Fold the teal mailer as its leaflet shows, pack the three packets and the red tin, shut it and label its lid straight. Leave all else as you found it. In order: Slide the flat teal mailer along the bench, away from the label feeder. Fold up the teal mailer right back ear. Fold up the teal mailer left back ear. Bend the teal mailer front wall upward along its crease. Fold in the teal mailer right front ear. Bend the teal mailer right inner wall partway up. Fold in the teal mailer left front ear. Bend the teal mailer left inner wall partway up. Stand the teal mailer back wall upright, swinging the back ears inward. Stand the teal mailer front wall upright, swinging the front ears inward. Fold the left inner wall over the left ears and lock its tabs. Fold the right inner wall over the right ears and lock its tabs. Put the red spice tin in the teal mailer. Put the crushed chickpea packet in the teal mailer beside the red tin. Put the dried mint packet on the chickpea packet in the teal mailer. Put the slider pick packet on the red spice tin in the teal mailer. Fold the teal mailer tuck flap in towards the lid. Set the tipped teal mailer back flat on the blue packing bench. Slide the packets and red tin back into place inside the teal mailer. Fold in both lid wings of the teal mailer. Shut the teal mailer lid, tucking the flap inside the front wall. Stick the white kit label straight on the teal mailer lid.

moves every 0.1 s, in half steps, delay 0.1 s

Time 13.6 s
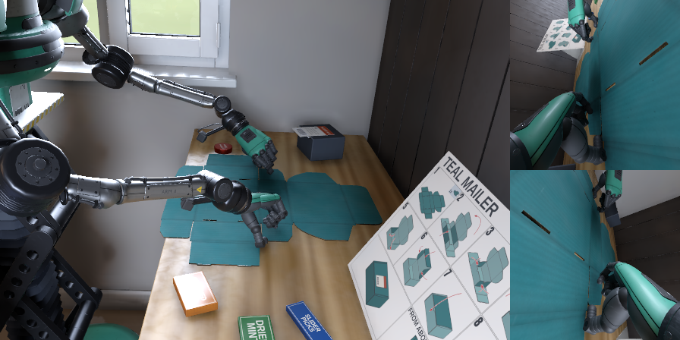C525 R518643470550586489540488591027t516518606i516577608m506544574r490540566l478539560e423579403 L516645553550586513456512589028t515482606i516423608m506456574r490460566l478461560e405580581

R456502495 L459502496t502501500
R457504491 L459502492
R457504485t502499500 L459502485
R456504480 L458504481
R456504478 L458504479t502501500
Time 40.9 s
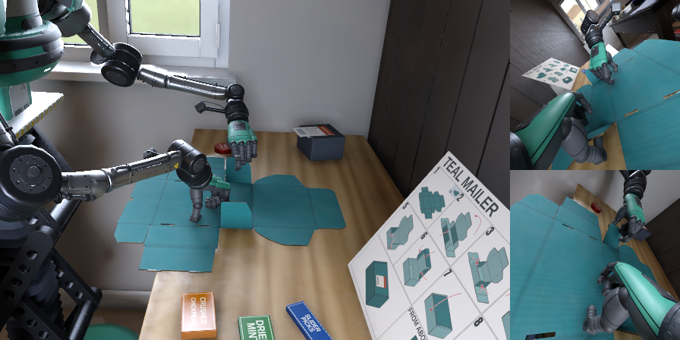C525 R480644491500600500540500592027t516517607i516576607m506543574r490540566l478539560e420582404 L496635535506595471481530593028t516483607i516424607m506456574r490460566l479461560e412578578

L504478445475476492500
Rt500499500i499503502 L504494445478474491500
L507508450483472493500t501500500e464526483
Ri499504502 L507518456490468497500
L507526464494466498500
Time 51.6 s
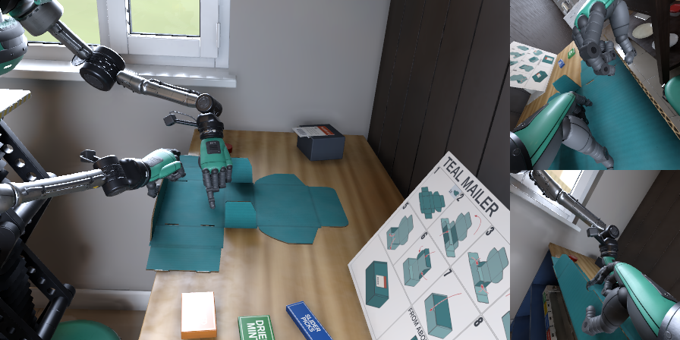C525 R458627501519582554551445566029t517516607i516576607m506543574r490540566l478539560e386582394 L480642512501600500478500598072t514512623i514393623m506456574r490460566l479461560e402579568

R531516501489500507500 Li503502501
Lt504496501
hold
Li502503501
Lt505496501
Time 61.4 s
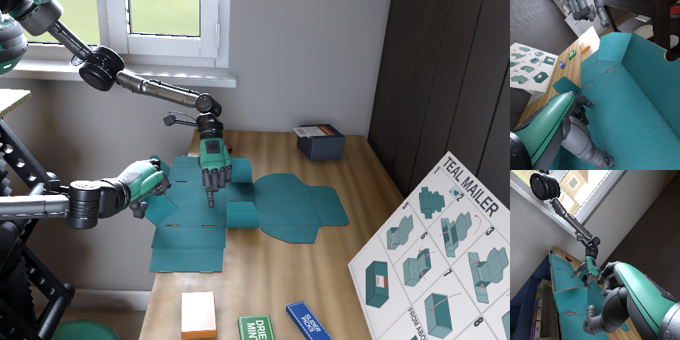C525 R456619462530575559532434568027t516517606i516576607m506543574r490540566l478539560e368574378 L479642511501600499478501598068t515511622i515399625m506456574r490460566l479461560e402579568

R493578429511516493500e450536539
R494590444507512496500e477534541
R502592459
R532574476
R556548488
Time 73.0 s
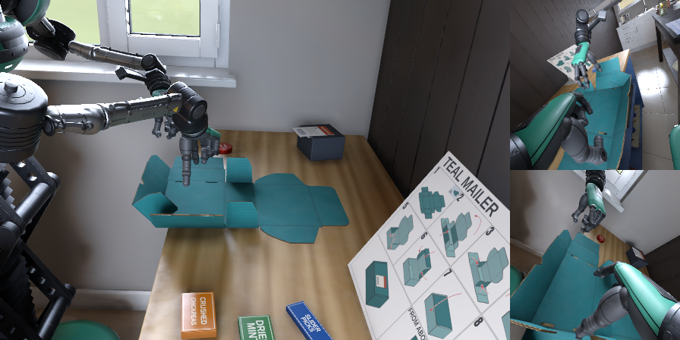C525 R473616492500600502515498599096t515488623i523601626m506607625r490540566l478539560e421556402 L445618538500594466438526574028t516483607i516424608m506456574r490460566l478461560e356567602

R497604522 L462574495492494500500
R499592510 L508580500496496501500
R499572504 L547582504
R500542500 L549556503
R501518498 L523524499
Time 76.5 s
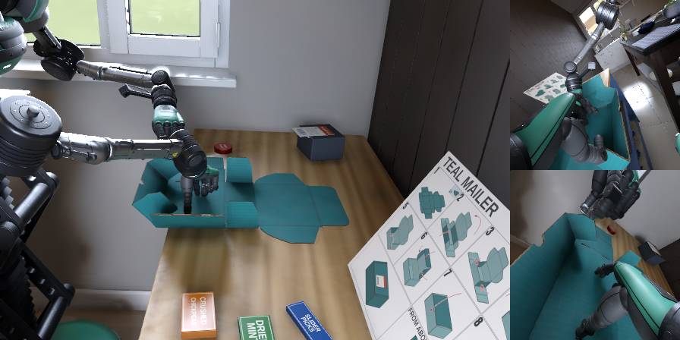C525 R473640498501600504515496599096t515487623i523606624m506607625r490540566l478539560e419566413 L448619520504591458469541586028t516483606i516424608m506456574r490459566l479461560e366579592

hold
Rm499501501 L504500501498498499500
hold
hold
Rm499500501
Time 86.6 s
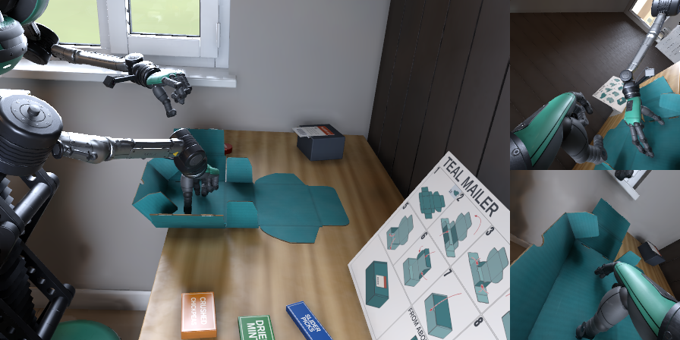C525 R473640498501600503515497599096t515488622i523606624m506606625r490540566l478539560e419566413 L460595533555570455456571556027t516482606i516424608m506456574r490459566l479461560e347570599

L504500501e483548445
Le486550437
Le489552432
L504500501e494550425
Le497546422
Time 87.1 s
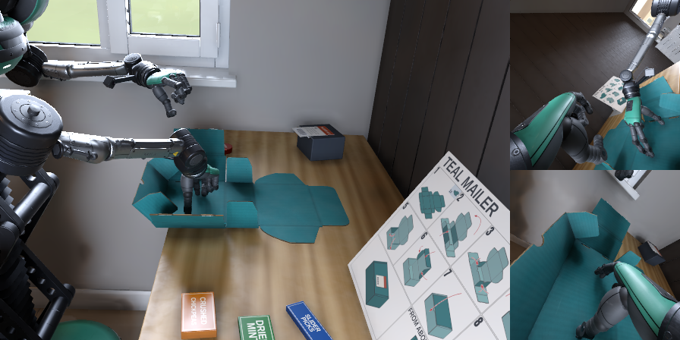C525 R473640498501600503515497599096t515488622i523606624m506606625r490540566l478539560e419566413 L460595533556570455456571556027t516482606i516424608m506456574r490459566l479461560e343583584

L504502501e499530441
Rm499497501 Le500512473
hold
hold
hold
hold
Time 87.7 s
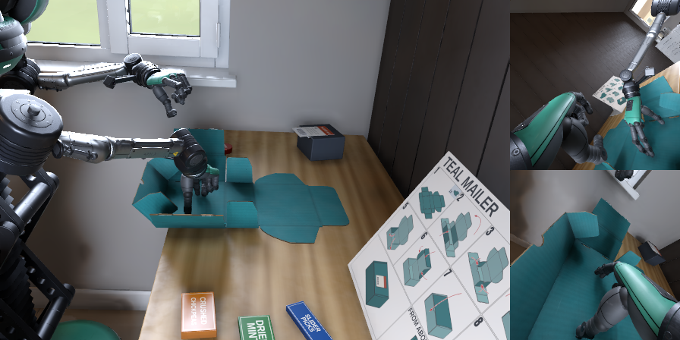C525 R473640498501600503515497599096t515488622i523606624m506606625r490540566l478539560e419566413 L460595533556570455456571556027t516482606i516424608m506456574r490459566l479461560e343590572

hold
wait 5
L527514502511508504500t500497500i500504500
L549528503523518507500t500495500i500505500
Rm499497501 L563534505527522506500i501505500
L563536507527522506500
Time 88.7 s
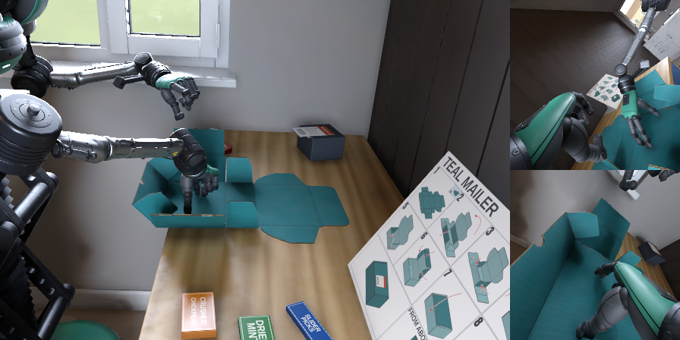C525 R473640498501600503515497599096t515489622i523606624m506607625r490540566l478539560e419566413 L466599533550576458459563566022t516479606i517427608m506456574r490459566l479461560e350589576

L561536506529522509500t500502500i500501500
L559534506529522509500t501498499i501505498m500500499r500500499l500499499
Rt500504501 L560534504529522507500t500502500i500501500m499500500r500501500l501500500
L560534504529522507500t500499500i500502500m499500500
L560534504529522509500t500499501i499498501m500500501r500500501
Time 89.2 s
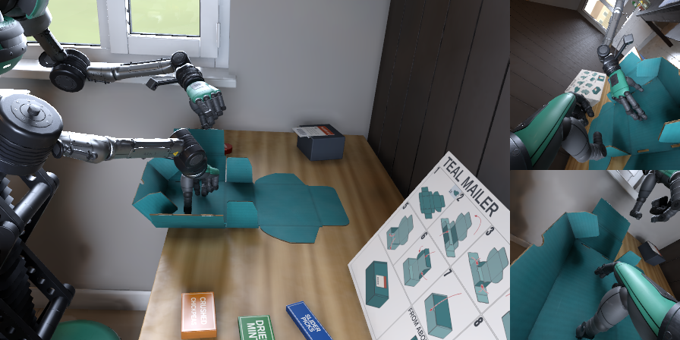C525 R473640498501600503515497599096t515488622i523606624m506606625r490540566l478539560e419566413 L480609534537588470472542586019t517478606i517431607m506456574r490460566l479461559e375585582

L560536504527522508500
Rm498497502 L562538502527522506500
L566540502527520506500i500499500
L574550504520514504500
L576556504511508504500
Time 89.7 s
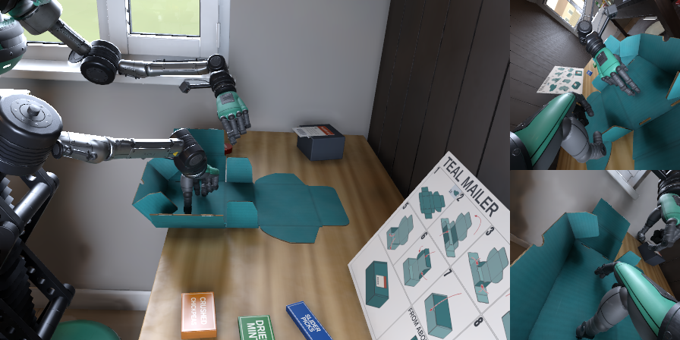C525 R473640498501600503515497599096t515489622i523606624m506606626r490540566l478539560e419566413 L496619535526595485488518598018t517476607i517430608m506456575r490460566l479461560e399576576

L549540503506504502500
Rm499497501 L521516500
hold
hold
hold
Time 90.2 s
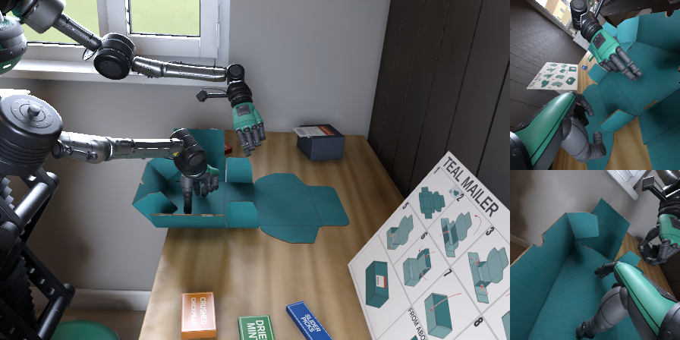C525 R473640498501600503515497599096t515489622i523606624m506606626r490540566l478539560e419566413 L503625536525596488491514599019t517476607i517429608m506456575r490460566l479461560e412570568

hold
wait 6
Rm499498500
hold
hold
hold
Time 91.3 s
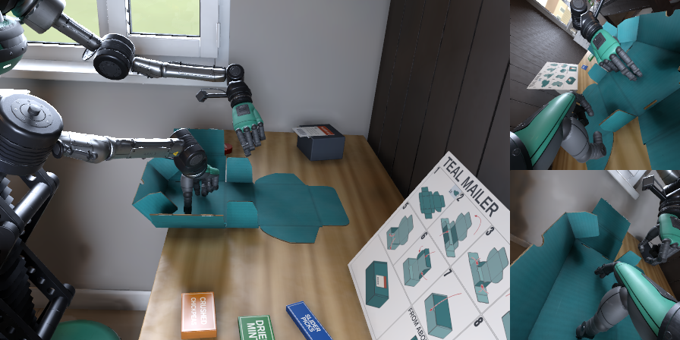C525 R473640498501600503515497599096t515488622i523606624m506606625r490540566l478539560e419566413 L503625536525596488491514599019t517476607i517429608m506456575r490460566l479461560e411570568

hold
hold
Rm499497502
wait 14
L502518501
L502534499
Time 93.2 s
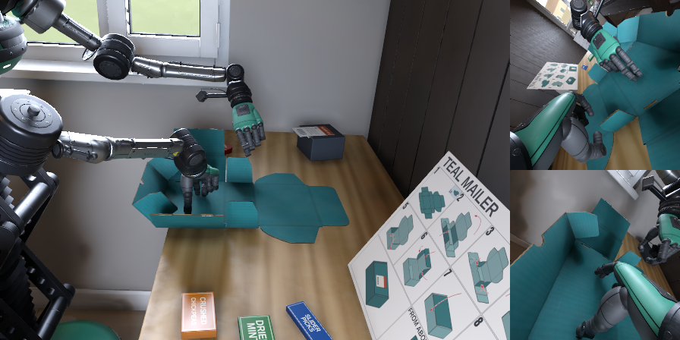C525 R473640498501600503515497599096t515489623i523606624m506606625r490540566l478539560e419566413 L503625536525596488491514599019t517476607i517429608m506456575r490460566l479461560e411570568

L503542497
Rm498498501 L503538497
L502526499
hold
hold
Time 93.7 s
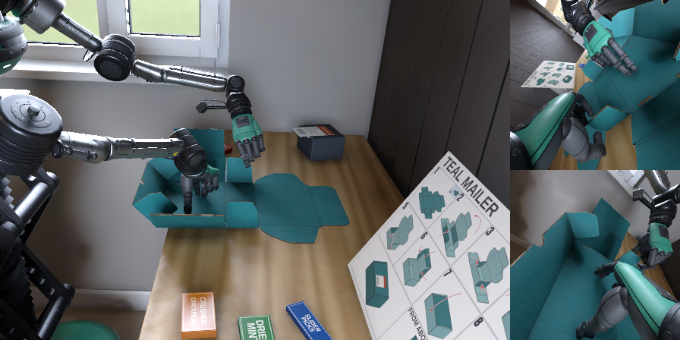C525 R473640498501600503515497599096t515489623i523606624m506606625r490540566l478539560e419566413 L504633535526596488491515598018t517476607i517429608m506457573r490460566l479461560e413570564

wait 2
Lm500500502
Lt500499500i500501500
Rm499497501 Lt501495499i501505500m500500501
hold
Lt501496500i501505500
Rt501503500 Lt500498500i500505500
Li500505500
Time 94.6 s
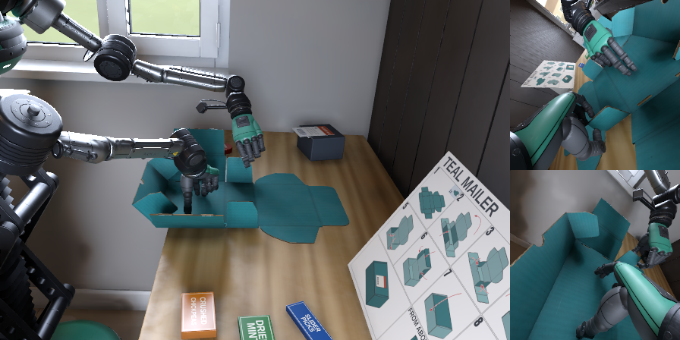C525 R473640498501600503515497599096t515489623i523606624m506606625r490540566l478539560e419566413 L504633535525596488491515599012t518472606i518434608m506457573r490460566l479461560e413570564

Lt500498500i500505500
Rt501504501m499497501 Lt500497500i500505500
Lt500497500i500505500
Lt500496500i501505500
Li501505500
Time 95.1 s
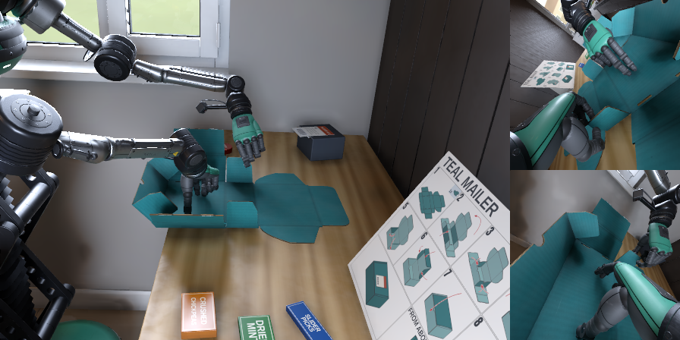C525 R473640498501600503515497599096t515488622i523606624m506607625r490540566l478539560e419566413 L504633535525596488491515599005t517469606i518441608m506457573r490460566l479461560e413570564

Rt501505502 Lt500497500i501505500
Lt500497500i500505500
Lt500497500
Rt501504501 Lt500496500i500500499
L500506500
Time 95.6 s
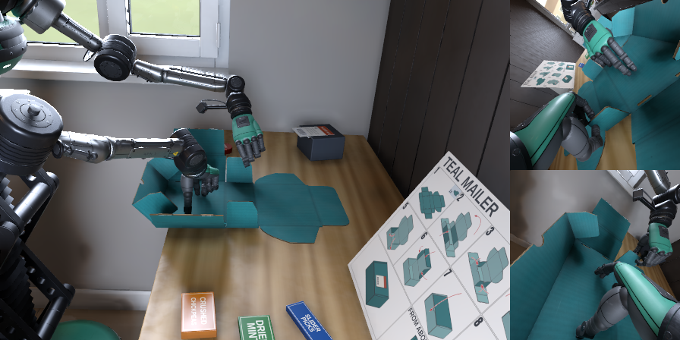C525 R473640498501600503515497599096t515488623i523606624m506606625r490540566l478539560e419566413 L504633535525596488491515599000t517464607i519447609m506457573r490460566l479461560e413570564

Lt501497497i501505497r500500499
Rm499498502 Lt501490493i502512493m500500498r500500497l500500498
Lt503484489i504517489m500500497l500500497
Lm500500497r500500497l501500497
Lt502483489i503517488m500500497r500500497l501499497
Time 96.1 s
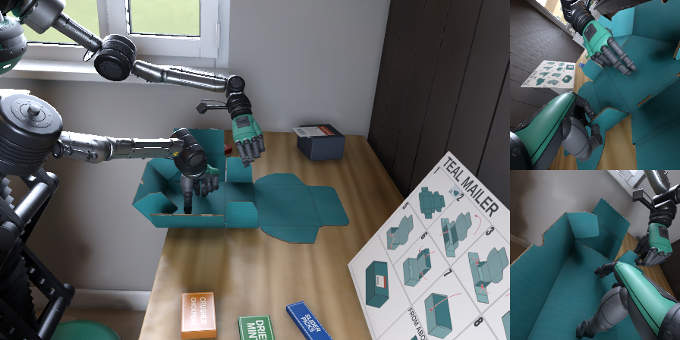C525 R473640498501600503515497599096t515489623i523606624m507607626r490540566l478539560e419566413 L504633535525596488491515599000t518462606i520449607m506457571r490460564l479461558e413570564

Rm499497501 Lm500500497r500500497
Lm500500497r500500497l500500498
Lm500500497r500500497l500500498
hold
Lm500500497r500499497l500499498
L496498499504500501500
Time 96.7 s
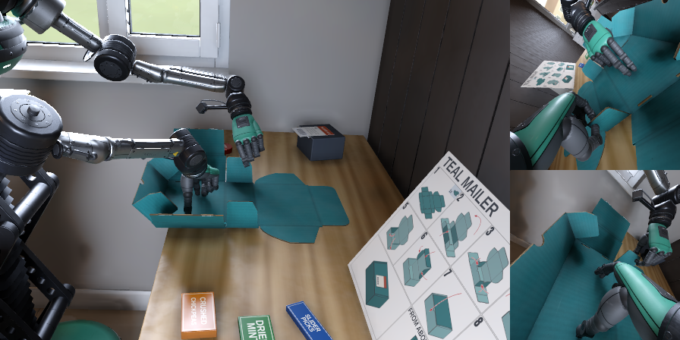C525 R473640498501600503515497599096t515489623i523606624m507607626r490540566l478539560e419566413 L504633535526596488491515599000t517462606i520449607m506457566r490460559l479461554e413570564

L489490495509500499500
L481484494509500497500m500499499r499499499l500499499
Rm498497500 L476480497504500495500
L471482499501500496500
L467484498499500496500m500499499r500499499l500499499
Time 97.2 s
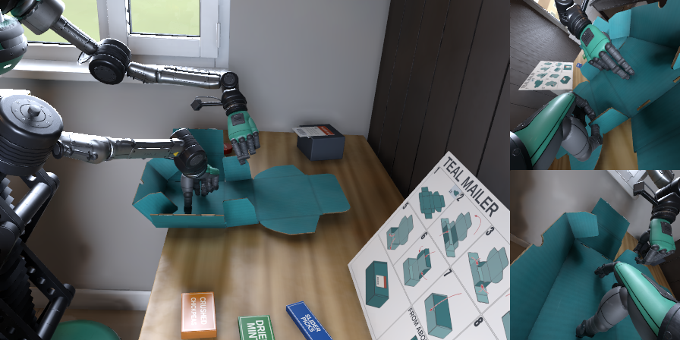C525 R473640498501600503515497599096t516489623i523606624m507607625r490540566l478539560e419566413 L500630534528596493491510599000t517463606i519449608m506456563r490459557l478459552e407574569

L466488496502498494500
L462492495502498494500
Rm498496502 L456498493502498494500
Rt499503500 L452502492501498496500
Rm498496502 L450508491501498496500
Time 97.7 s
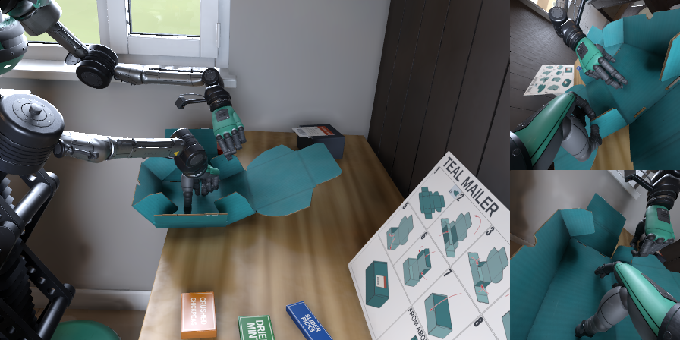C525 R473640498501600503515497599096t517489623i523606624m507607624r490540566l478539560e419566413 L493628534533594494490510599000t516462606i519449609m506455562r490458556l478458551e395580576

Rt498503500 L450516491499500496500t505483490i504517485r500499499
L454524492499498496500
Rm498495502 L461530492501494496500t504484492
L467534490501494496500
Rt499504501 L471536491501496498500
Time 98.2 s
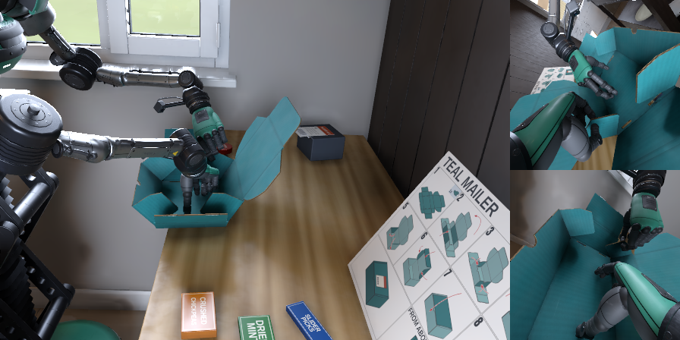C525 R473640498501600503515497599096t516489622i523606624m506607625r490540566l478539560e419566413 L481628532539592496487510599000t518462605i519448608m506455562r490457556l478458551e382583581

Rt499504501m499495501 L478538495501498498500
L484538499498498499500
Rm500495501 L491532501
Rt499504501m501495501 L499522502
hold
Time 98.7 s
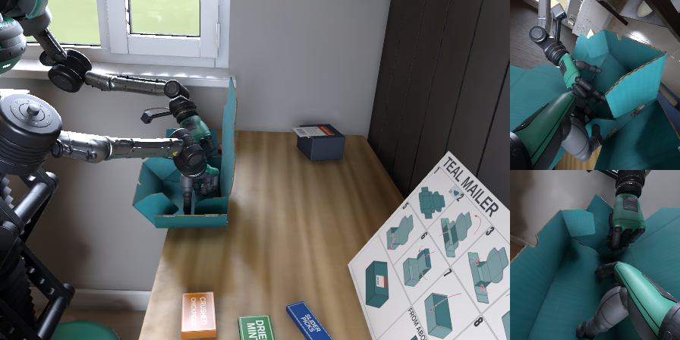C525 R473640498501600503515497599096t515489622i523606624m504607625r490540566l478539560e419566413 L474634531542591497484511598000t518464606i519449607m506455562r490457556l478458551e375585581

Rm502495501
hold
Rm502495501
Rm502494501
Rm503494501
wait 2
Rt498503501
hold
Rm501496502
hold
Rm500497501 L506514502
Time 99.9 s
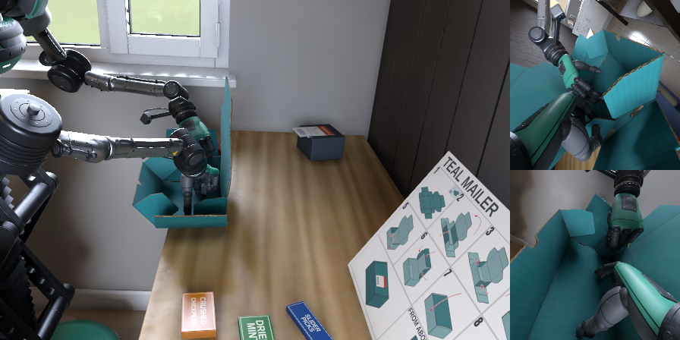C525 R473640498501600503516497599096t515489623i523606624m507605625r490540566l478539560e419566413 L474634531542591497484511598000t518464606i519449607m506455562r490457556l478458551e375585581

Rt498503500m500498501
hold
hold
Rm500498501
Rm500498501
hold
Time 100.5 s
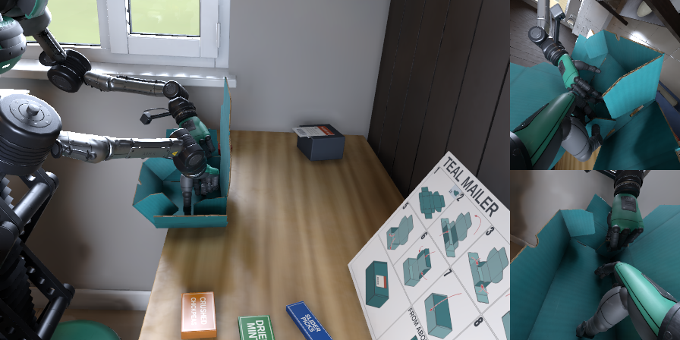C525 R473640498501600503516497599096t515490623i523606624m507605626r490540566l478539560e419566413 L474634530542591497484511598000t518464606i519449607m506455562r490457556l478458551e375585581

Rm500499501
Rt498503501
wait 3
R495518494498512501500m500500501 L516514501500514500500
R494518494498522501500 L528514498500524500500
R494518494499518504500e498498487 L525514499499520502500
Rt504501500
Rt505501500m501498500 L508514500
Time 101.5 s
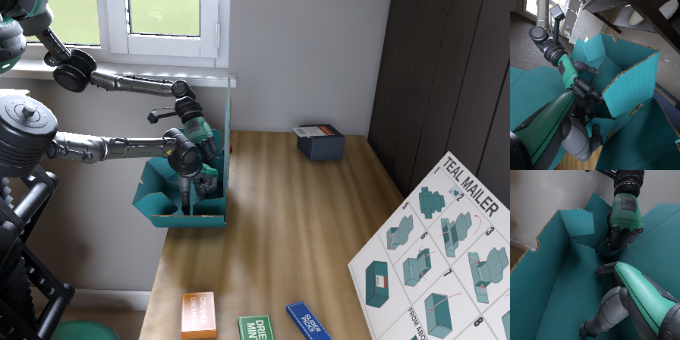C525 R473640498502600503525497597096t510491623i523606624m506607626r490540566l478539560e418565411 L476634530542590493494511599000t518464606i519449607m506455562r490457556l478458551e380584580

Rt507501500
Rm501497500
Rt509500501
Rt509500501m501496501
Rt510500501m501495501
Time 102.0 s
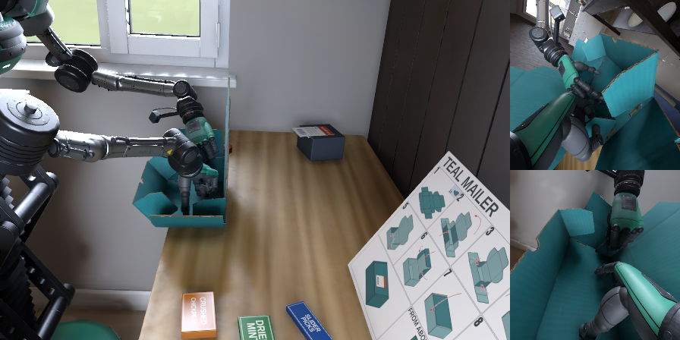C525 R473640497501600502526498597096t512491622i523606624m506608625r490540566l478539560e419565411 L477634530541591492495511599000t518464606i519449607m506455562r490457556l478458551e380584580

B501500500
Rt508502500 B508498500
R497516497 B518496500
Rt505502501m501495502 B527494500
Rt502503501 B530493500
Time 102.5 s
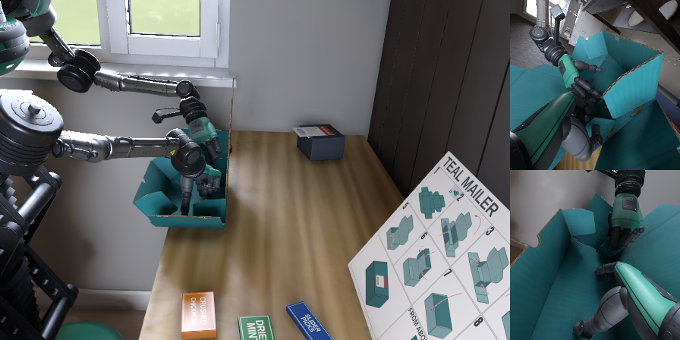C525 R475640497501600502526498596096t523489622i523606624m507607625r490540566l478539560e422565410 L481634529542591492495511599000t518464606i519449607m506455562r490457556l478458551e384584579

Rt496503502 B527493500
Rt494504501 B519495500
Rt492503501m498497501 B509498500
Rt490504500m497497501l501500500
Rt490504500
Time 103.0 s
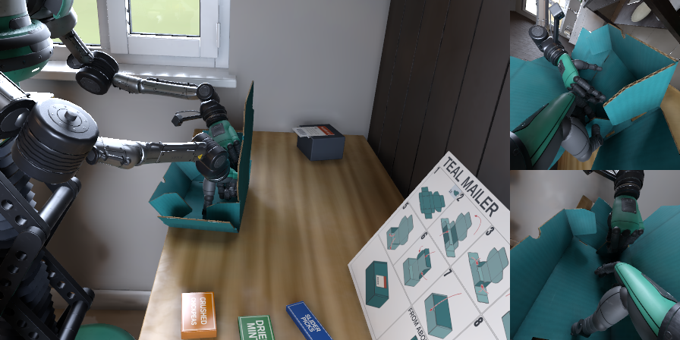C525 R487640494501600503526497596096t524488623i523606624m508606625r490540566l478539560e433565407 L493635526541591492495511599000t518464606i519449607m506455562r490457556l478458551e395584577

Rt490504500 Lt502482489i504516488
Rt490504500
Rt491504500
Rt491504500
Rt491504500
hold
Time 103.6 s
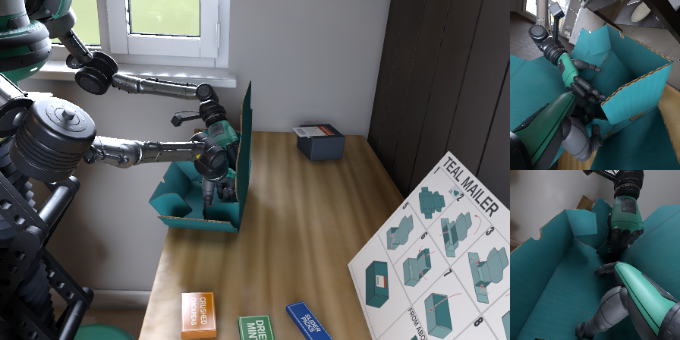C525 R487640494501600503527497596096t517490622i523606624m506606625r490540566l479539560e433565407 L492635527541591492495511599000t518464607i519449607m506455562r490457556l478458551e395584577

hold
R502502499500500500500 L504502499500500500500
hold
L502502501
Rt502499501m500498501
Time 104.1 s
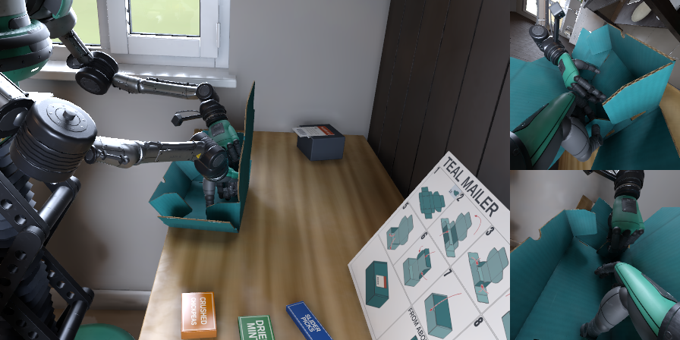C525 R487640495501600503527497596096t509492622i523606624m506605626r490540566l479539560e433565407 L493634527542591492495511599000t518464607i519449607m506455562r490457556l478458551e395584577

Rt503499501
Rt505500501m500499501
Rt505502501m500501500
Rt505501500
Rt505500500
